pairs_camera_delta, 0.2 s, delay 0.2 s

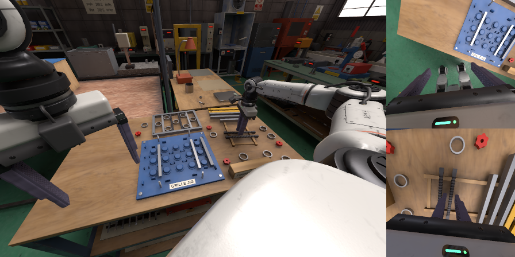R 260 13 716, 0 78 63, -3 -63 78, 26. L -191 100 274, 0 78 63, 73 -43 53, 128. Base. Head -43 39. Camera 1344, 0 -78 -63

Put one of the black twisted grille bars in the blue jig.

R: position x=+0 y=+0 z=+0 rotation rx=+0.0 ry=+0.0 rz=+0.0 grip=-26
